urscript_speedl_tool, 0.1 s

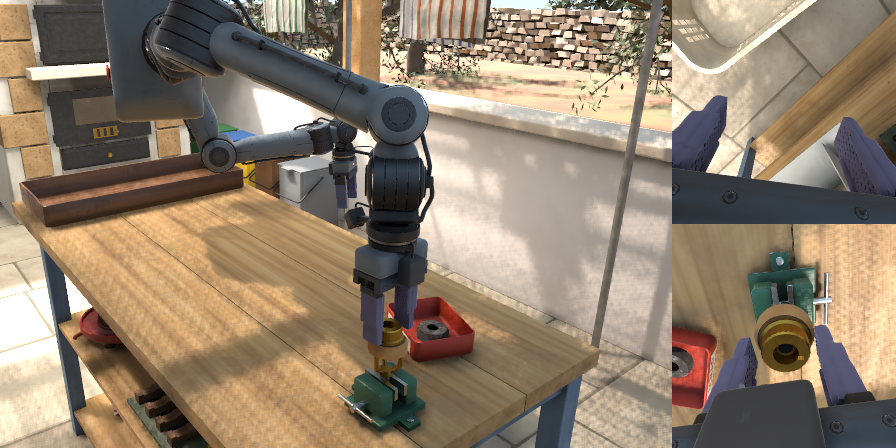R 75 435 743, 0 100 0, -73 0 -68, 53. L 38 591 1750, 8 100 -4, -30 -1 -95, 94. Camera 1370, 0 36 93, 100 -1 0

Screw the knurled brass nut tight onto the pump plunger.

speedl(in_tool([-0.003, 0.007, 0.003, -0.01, 0.00, -2.14]), a=5) # right
rq_move(111) # right
speedl(in_tool([0.000, 0.000, 0.000, 0.00, 0.00, 0.00]), a=5) # left
rq_move(0) # left
